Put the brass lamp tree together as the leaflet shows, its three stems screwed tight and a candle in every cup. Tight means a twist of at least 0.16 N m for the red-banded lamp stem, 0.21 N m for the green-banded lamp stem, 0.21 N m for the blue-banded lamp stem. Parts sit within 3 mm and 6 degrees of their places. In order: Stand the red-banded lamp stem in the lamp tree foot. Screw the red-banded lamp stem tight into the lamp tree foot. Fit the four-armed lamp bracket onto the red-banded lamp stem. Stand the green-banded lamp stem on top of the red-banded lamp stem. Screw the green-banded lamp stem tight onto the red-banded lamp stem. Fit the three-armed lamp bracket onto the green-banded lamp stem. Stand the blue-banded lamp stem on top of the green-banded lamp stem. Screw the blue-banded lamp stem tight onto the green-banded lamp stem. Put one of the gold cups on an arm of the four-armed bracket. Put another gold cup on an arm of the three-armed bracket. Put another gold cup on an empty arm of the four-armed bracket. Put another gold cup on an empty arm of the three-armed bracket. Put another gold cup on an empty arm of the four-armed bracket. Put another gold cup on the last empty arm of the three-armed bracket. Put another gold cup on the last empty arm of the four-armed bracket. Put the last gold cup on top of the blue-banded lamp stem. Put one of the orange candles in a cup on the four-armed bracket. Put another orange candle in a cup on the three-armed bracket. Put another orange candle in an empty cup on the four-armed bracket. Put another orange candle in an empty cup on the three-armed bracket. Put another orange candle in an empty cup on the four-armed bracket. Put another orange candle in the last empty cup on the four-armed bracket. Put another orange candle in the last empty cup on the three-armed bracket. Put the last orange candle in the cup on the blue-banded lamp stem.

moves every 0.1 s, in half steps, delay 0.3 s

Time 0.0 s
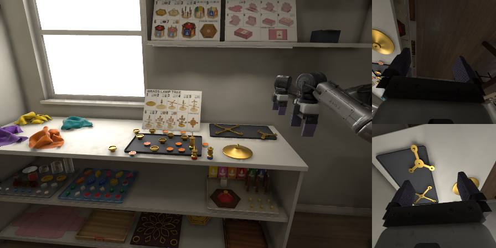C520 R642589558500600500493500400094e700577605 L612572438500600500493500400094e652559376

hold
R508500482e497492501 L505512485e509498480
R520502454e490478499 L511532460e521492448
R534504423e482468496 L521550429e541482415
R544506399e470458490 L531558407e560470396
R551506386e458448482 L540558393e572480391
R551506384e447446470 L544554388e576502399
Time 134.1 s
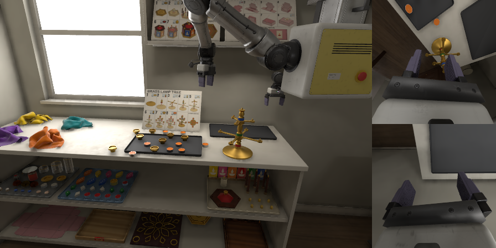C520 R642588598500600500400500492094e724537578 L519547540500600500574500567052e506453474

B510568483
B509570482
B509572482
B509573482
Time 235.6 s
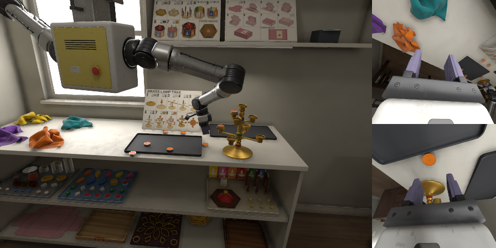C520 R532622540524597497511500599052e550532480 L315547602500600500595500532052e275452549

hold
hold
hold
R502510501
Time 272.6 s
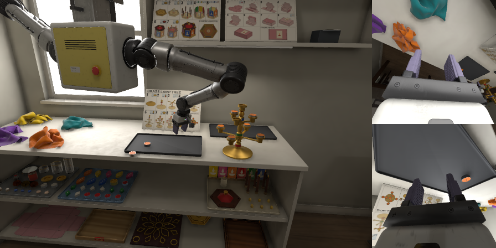C520 R486613532481597517434500424052e548535477 L315547602500600500595500532052e275452549

R386544508500448500500e442588586
R396542501500458500500e444574574
R419538496500470500500
R449526494500482500500
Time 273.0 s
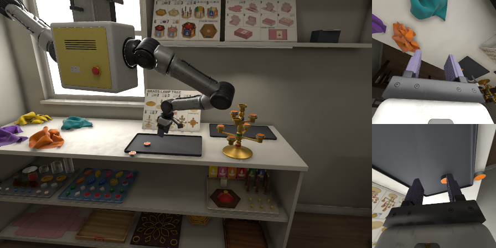C520 R458623536475597506477500403052e538556495 L315547602500600500595500532052e275452549

R480512496500492500500
R498502499
R502500501
hold
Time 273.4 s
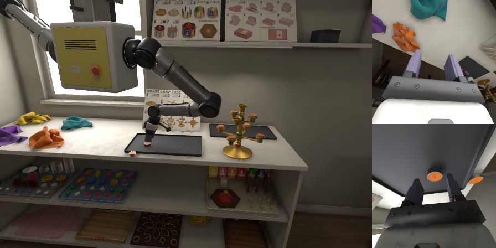C520 R446628536474597502493500400052e530565502 L315547602500600500595500532052e275452549

R499506502
R501518503
R502526501
R500528500
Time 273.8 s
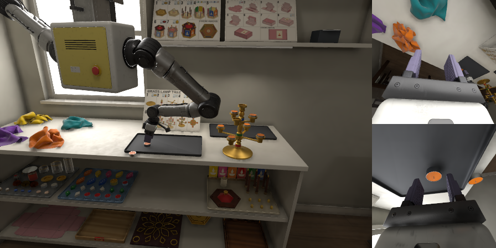C520 R446629536475597502493500400052e530565502 L315547602500600500595500532052e275452549

R500526500
R498518499
R498510499
R500504500
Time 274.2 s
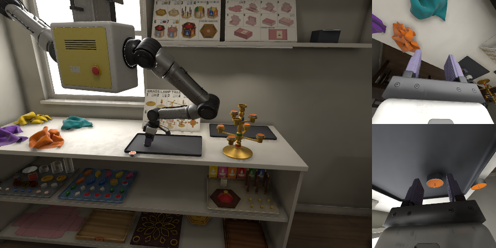C520 R446635536475597502493500400052e529567502 L315547602500600500595500532052e275452549

hold
hold
R500500500500500500481
hold
hold
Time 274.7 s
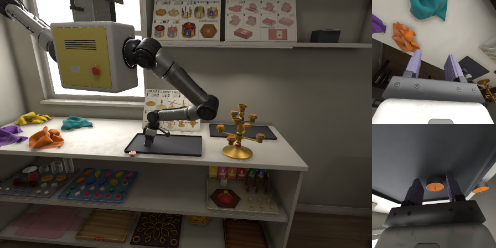C520 R446636536474597502493500400052e528567502 L315547602500600500595500532052e275452549

hold
hold
hold
R509490499
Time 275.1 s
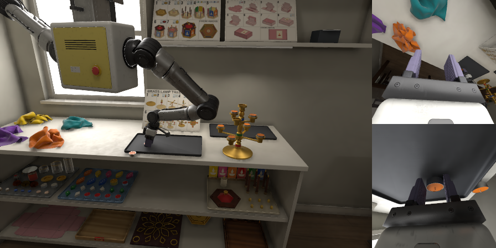C520 R446636536474597502493500400037e528567502 L315547602500600500595500532052e275452549

R522472499
R549456499
R579448497
R601442494
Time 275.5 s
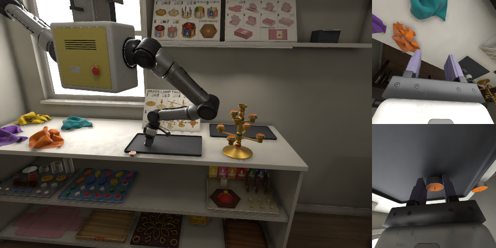C520 R449632536474597502493500400037e530565501 L315547602500600500595500532052e275452549

R606440491
R604440492499508502500
R604440492499520502500
R605440489500532500500
